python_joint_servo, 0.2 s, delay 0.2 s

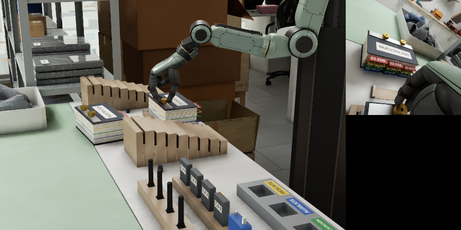R joints 60 6 96 -6 -66 10, 351 -475 108, 0 0 -100, 35 -94 0, 14, tips 18 40 148, 32 72 149, 8 73 149, -13 52 67. Torso joints 785. Base. Camera 1785 357 583, -83 -46 -31, -48 87 -1
arm.servo_j([1.053, 0.109, 1.682, -0.103, -1.154, 0.172])
arm.gripper.move(0.014)
arm.move_thumb(0.018, 0.040, 0.148)
arm.move_index(0.032, 0.072, 0.149)
arm.move_middle(0.008, 0.073, 0.149)
arm.move_ring(-0.013, 0.052, 0.067)
torso.move(0.785)
base.move(0.000, 0.000, 0.000)

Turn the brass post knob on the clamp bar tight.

arm.servo_j([0.921, 0.159, 1.619, -0.450, -1.318, 0.796])
arm.gripper.move(0.000)
arm.move_thumb(0.023, 0.066, 0.138)
arm.move_index(0.029, 0.060, 0.145)
arm.move_middle(0.007, 0.061, 0.144)
arm.move_ring(-0.013, 0.051, 0.067)
